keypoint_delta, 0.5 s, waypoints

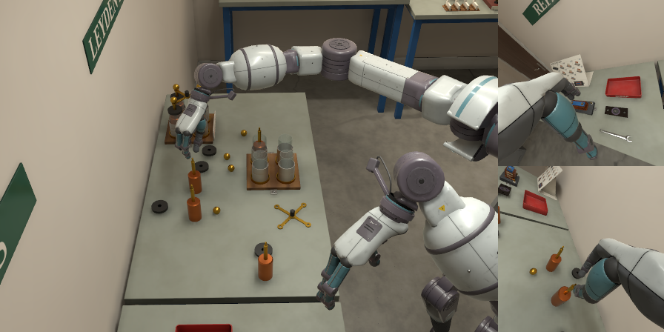R -202 1064 1325, -4 100 -6, -59 -8 -81, 9, tips 22 37 153, 23 79 155, 9 54 93. L 193 842 638, 0 100 0, 79 0 62, 119, tips 22 14 152, 30 -130 154, 6 -130 154. Base. Camera 1243, -1 65 76, 100 1 0

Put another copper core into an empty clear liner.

R500552500496499498501500505t500500500i500500500m500500499 L500500500 B500500500
